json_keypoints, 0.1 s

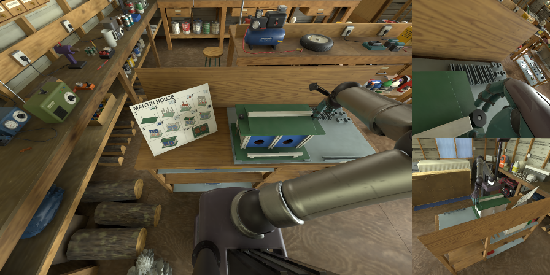R 503 -409 209, 0 0 -100, 72 -69 0, 37, tips 13 21 124, 25 73 125, 6 73 125, -10 42 59, -22 39 54. Base. Head 0 56. Camera 13 151 729, 56 0 -83, 0 -100 0
{"arm": {"points": [503.0, -408.5, 328.6, 482.2, -388.9, 208.7, 523.1, -428.4, 208.6], "thumb": [13.3, 21.0, 124.2], "index": [25.0, 72.8, 125.1], "middle": [6.0, 72.8, 125.3], "ring": [-9.8, 41.9, 59.1], "little": [-21.6, 39.4, 53.9]}, "base": [0.0, 0.0, 0.000], "head": [0.000, 0.977]}

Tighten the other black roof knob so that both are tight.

{"arm": {"points": [503.2, -407.4, 336.6, 482.9, -388.4, 216.7, 522.7, -426.8, 216.6], "thumb": [14.2, 21.5, 124.6], "index": [24.1, 72.0, 125.0], "middle": [6.3, 71.6, 125.3], "ring": [-9.9, 40.9, 62.8], "little": [-21.7, 39.7, 56.4]}, "base": [0.1, 0.1, 0.000]}
